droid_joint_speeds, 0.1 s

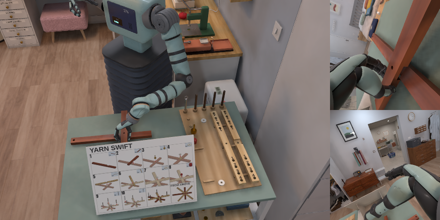R joints 102 55 -50 129 -134 68 -62, 342 71 596, -2 91 -41, 100 4 4, 81, tips 13 -10 103, 18 89 104, 3 90 105. L joints 7 31 -9 98 57 -66 -26, 462 300 31, 26 24 -94, -66 75 1, 26, tips 11 -20 104, 19 -59 105, 6 -59 106. Torso joints 350. Base. Camera 1092 1012 1185, -56 -41 -72, -59 81 -1

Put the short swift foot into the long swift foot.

[0.00, 0.01, 0.01, 0.02, 0.00, 0.01, 0.01, 0.00, 0.000, 0.000, 0.000, 0.000, 0.000, 0.000, 0.000, 0.000, 0.000, -0.01, 0.00, 0.00, 0.03, -0.01, -0.01, 0.02, 0.86, 0.000, 0.000, 0.000, 0.000, 0.000, 0.000, 0.000, 0.000, 0.000, 0.000, 0.000, 0.000, 0.00]
